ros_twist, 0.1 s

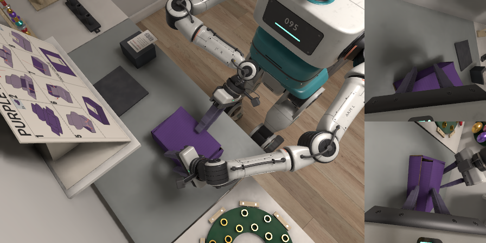R 494 8 905, 70 1 -71, 71 2 70, 41. L 653 25 862, 16 -58 -80, -9 -81 58, 56. Base. Camera 786 244 1767, -26 -32 -91, -76 64 0

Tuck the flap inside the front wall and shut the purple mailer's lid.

right_twist: {linear: {x: -0.018, y: 0.002, z: -0.084}, angular: {x: 0.02, y: 0.37, z: 0.03}}
right_gripper: {position: 0.058}
left_twist: {linear: {x: 0.000, y: 0.000, z: 0.000}, angular: {x: 0.00, y: 0.00, z: 0.00}}
left_gripper: {position: 0.056}
cmd_vel: {linear: {x: 0.000, y: 0.000}, angular: {z: 0.00}}
